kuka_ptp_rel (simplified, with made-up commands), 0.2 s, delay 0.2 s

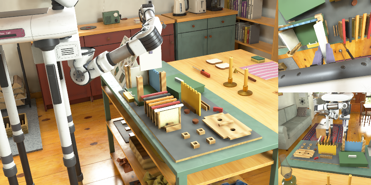R joints 30 114 -73 107 -62 98 75, 614 216 327, 0 0 -100, 14 -99 0, 9. Torso joints 647. Base. Camera 236 -1453 807, 16 91 -39, 98 -21 -7

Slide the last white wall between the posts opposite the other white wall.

PTP_REL {A1 -0.10, A2 -0.21, A3 -0.28, A4 0.11, A5 -0.14, A6 -0.34, A7 0.07}
GRIP(0.3)
